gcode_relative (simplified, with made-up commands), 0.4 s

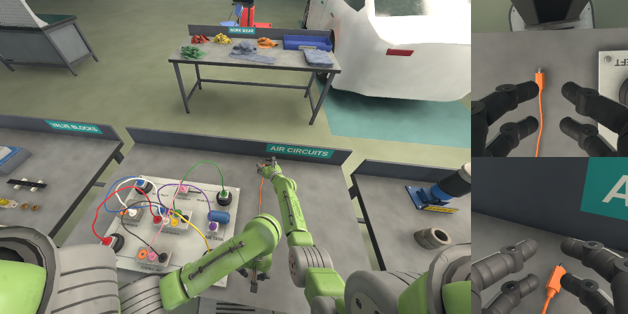R 681 -136 55, 84 23 -48, 27 -96 0, 20, tips 19 -18 147, 18 18 147, -18 18 147, -18 -18 147. L 177 -51 134, -20 3 -98, 17 99 0, 19, tips 18 18 147, 18 -17 146, -18 -18 147, -18 18 147. Base. Camera 108 2 820, 63 2 -78, 3 -100 0

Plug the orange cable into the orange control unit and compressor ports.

T1 G91 G1 X0.0 Y-0.9 Z-2.4 A0.0 B-0.2 C-3.0 S19.6
T2 G91 G1 X0.0 Y0.0 Z0.0 A0.0 B0.0 C0.0 S18.6
